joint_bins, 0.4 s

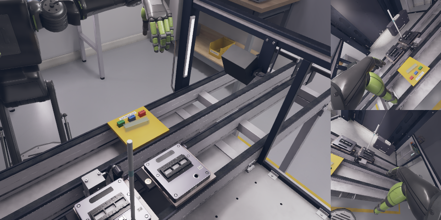R joints 144 8 -93 99 -74 87 -90, 354 65 435, 0 0 -100, 100 0 0, 96, tips 15 -12 123, 21 106 124, 4 106 125, -13 107 122, -28 104 102. L joints 56 101 -20 105 100 -86 11, 353 483 384, 0 0 -100, -100 0 0, 96, tips 15 12 123, 21 -106 124, 4 -106 125, -13 -107 122, -28 -104 102. Torso joints 418. Base. Camera 1071 200 763, -68 33 -66, 39 92 6

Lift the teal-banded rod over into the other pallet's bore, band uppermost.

128 129 128 129 128 128 128 255 128 128 128 128 128 128 128 128 128 128 128 128 128 128 128 128 128 129 129 128 127 129 229 128 128 128 125 128 128 128 162 118 128 154 126 130 142 134 128 128 128 128
